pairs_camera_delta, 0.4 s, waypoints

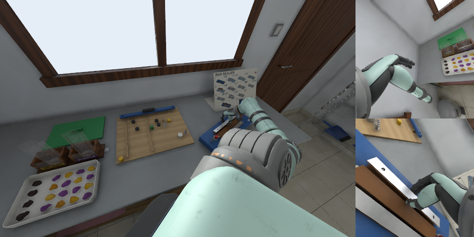R 321 27 797, 6 77 63, -64 -46 62, 17, tips 12 23 104, 19 53 105, 5 53 106. L -496 140 -18, -4 69 72, 79 47 -40, 81, tips 13 10 103, 18 -89 104, 3 -90 105. Base. Head -52 44. Camera 1450, 4 -69 -72

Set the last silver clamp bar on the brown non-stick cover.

R: position x=+0 y=+0 z=-1 grip=+3 thumb thumb_x=+0 thumb_y=-1 thumb_z=+0 index index_x=+1 index_y=+2 index_z=+0 middle middle_x=+0 middle_y=+2 middle_z=+0 | L: position x=+0 y=+0 z=+0 rotation rx=+0.0 ry=+0.1 rz=-0.1 | base forward=+0 left=+0 turn_left=+0.0
